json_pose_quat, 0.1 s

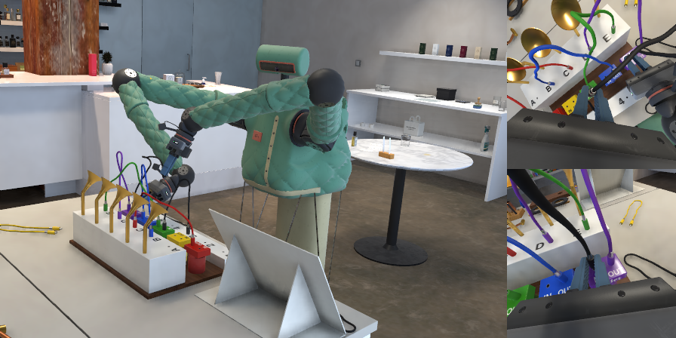R 742 -49 129, 88 -16 -45, -18 -98 0, 12. L 713 89 283, 48 -10 -87, -72 -62 -33, 13. Base. Camera 1754 1642 780, -66 -71 -25, -74 67 6
{"right": {"position": [0.742, -0.049, 0.129], "rotation": [0.046, 0.848, -0.075, 0.523], "gripper": 0.012}, "left": {"position": [0.713, 0.089, 0.283], "rotation": [0.065, -0.864, 0.433, -0.247], "gripper": 0.013}, "base": [0.000, 0.000, 0.000]}

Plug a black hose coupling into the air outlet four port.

{"right": {"position": [0.743, -0.049, 0.124], "gripper": 0.000}, "left": {"gripper": 0.000}}
